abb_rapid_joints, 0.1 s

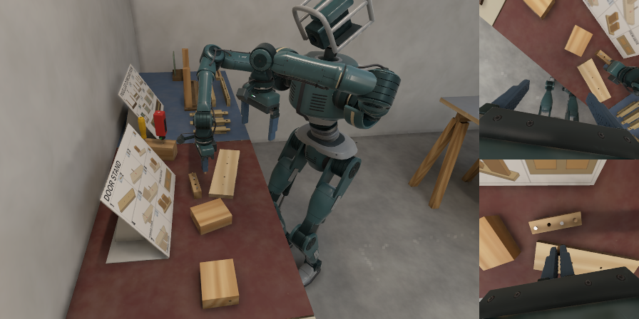R joints 105 22 -127 84 -71 61 -109, 515 -128 100, 1 0 -100, -32 -95 0, 6. L joints 123 26 -102 83 -61 97 -124, 472 111 376, 0 0 -100, 0 -100 0, 110. Torso joints 387. Base. Camera 1023 692 822, -52 -63 -58, -78 62 3
T_ROB_R: MoveAbsJ [104.9,21.5,-127.3,83.9,-71.1,61.1,-108.5], vmax, fine, tool0;
T_ROB_R: g_MoveTo 6.0;
T_ROB_L: MoveAbsJ [123.4,25.9,-101.6,83.1,-60.8,97.2,-123.9], vmax, fine, tool0;
T_ROB_L: g_MoveTo 110.0;
Set_torso [387.2];
Set_base [0.0,0.0,0.0];

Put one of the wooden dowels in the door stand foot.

T_ROB_R: MoveAbsJ [105.6,26.3,-126.4,97.8,-79.0,59.8,-100.4], vmax, fine, tool0;
T_ROB_R: g_MoveTo 0.4;
